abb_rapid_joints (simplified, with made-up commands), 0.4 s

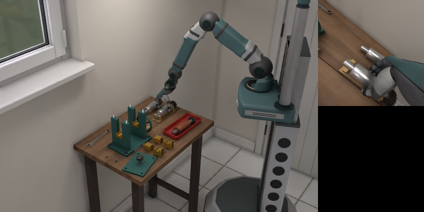R joints 9 48 110 5 19, 549 -54 35, -26 24 -93, 85 -41 -34, 37, tips 15 20 124, 23 72 125, 6 72 125. Torso joints 658. Base. Camera 168 1896 1266, 18 -84 -52, -98 -21 0
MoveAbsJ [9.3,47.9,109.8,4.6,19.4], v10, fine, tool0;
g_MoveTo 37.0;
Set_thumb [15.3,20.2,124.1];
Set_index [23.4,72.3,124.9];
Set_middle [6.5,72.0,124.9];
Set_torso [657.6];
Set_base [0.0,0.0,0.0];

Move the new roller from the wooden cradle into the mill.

MoveAbsJ [9.3,47.6,109.9,4.7,19.4], v10, fine, tool0;
g_MoveTo 20.3;
Set_thumb [18.2,50.3,115.1];
Set_index [22.3,57.1,121.0];
Set_middle [6.1,56.9,119.9];
